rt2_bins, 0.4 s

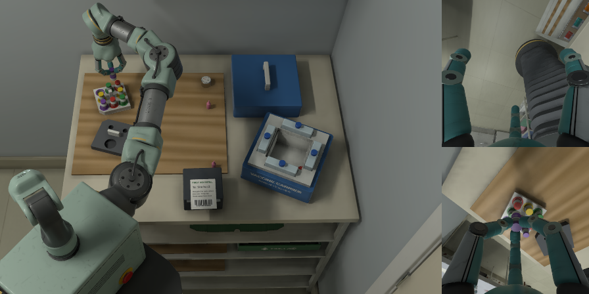R 490 -593 968, 2 -5 -100, -81 58 -5, 13, tips 0 -13 146, 13 8 146, -13 7 146. L 449 56 1085, 0 0 -100, 0 -100 0, 142, tips 0 82 147, 71 -41 147, -71 -41 147. Base. Camera -466 174 2362, 29 -45 -84, -80 -59 4

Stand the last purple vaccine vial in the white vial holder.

0 145 151 97 130 129 121 255 128 128 128 128 128 128 128 128 128 128 128 128 128 128 128 0 128 128 128 128 128 128 128 128 128 128 128 128
